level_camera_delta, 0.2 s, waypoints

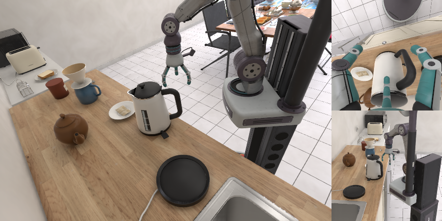R -10 415 695, -1 100 0, -3 0 -100, 102, tips 0 -58 123, 50 29 123, -50 29 123. Camera 597, -9 64 76, 99 14 0

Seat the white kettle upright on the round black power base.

R501530500500500499499t500500499i500500500m500500500
